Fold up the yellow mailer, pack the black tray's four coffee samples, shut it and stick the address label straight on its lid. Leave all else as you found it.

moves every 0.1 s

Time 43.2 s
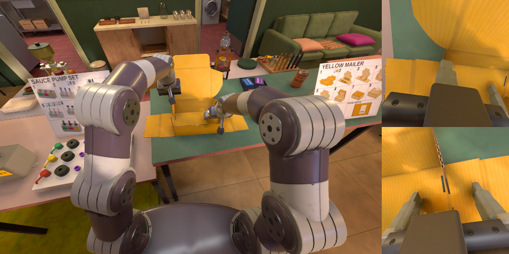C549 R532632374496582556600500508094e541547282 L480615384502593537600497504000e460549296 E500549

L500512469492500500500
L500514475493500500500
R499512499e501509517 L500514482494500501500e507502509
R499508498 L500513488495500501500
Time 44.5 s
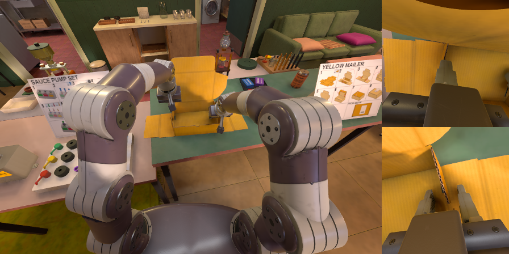C550 R532633374496583556600500507043e540548281 L480619375501596528600498504000e460547290 E500549

R497500498500500500460
R497502498500500500485
hold
hold
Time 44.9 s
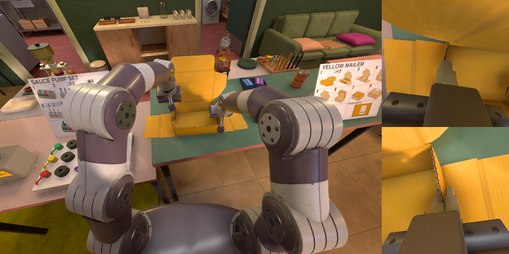C550 R532632374495583555600501508006e541548281 L480619375501596528600498504000e460547290 E500549

R497502499 L490488497503500499500
R497501499500500500500 L479477494506501498500
L468481487
R496501498500500500500 L461492482500500498500
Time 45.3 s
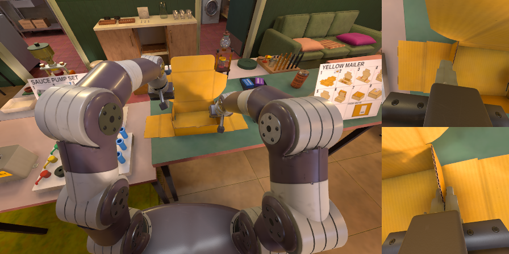C550 R532632374495583555600501508006e541548281 L472612372503594533600496503000e455543283 E500549

R497501499499500502500 L458500482501501494500
R498501499499500505500 L457505484504503490500
R498501498499500507500 L457507485507503487500
R499500498499501506500 L457508486508503487500
